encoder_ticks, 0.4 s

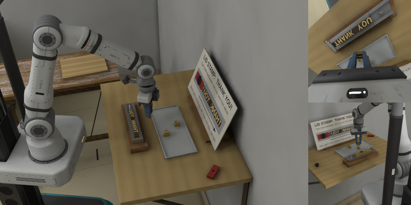R joints -16 11 116 -1 53 25, 477 117 104, 1 -1 -100, 14 99 -1, 17. Torso joints 413. Camera 725 -1154 1242, -13 75 -64, 99 13 -5
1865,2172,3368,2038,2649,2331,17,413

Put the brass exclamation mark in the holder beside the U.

1743,2110,3460,2047,2621,3005,0,413
